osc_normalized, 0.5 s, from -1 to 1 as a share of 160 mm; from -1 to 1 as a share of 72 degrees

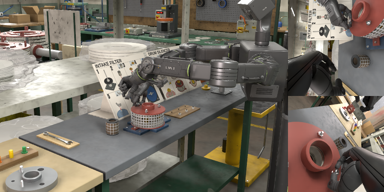R 602 53 86, 14 -13 -98, 56 83 -3, 5, tips 15 27 90, 16 52 91, 5 37 59, -8 34 53, -18 33 48. L 638 258 183, 52 24 -82, -42 91 0, 11, tips 15 -23 90, 15 -56 92, 6 -37 62, -8 -34 56, -18 -33 50. Base. Camera 388 1690 614, 11 -95 -28, -99 -12 1

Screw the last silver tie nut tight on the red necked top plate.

[0.000, 0.002, 0.000, -0.001, 0.002, 0.014, 1.00, 0.006, 0.107, -0.050, 0.013, -0.091, -0.048, 0.000, -0.001, -0.005, 0.003, 0.003, -0.002, -0.002, 0.000, -0.004, 0.000, 0.000, 0.000, 0.000, 0.000, 0.000, 0.73, 0.000, 0.000, 0.000, 0.000, 0.000, 0.000, 0.000, 0.000, 0.000, 0.000, 0.000, 0.000, 0.000, 0.000, 0.000, -0.001, 0.001, 0.001]
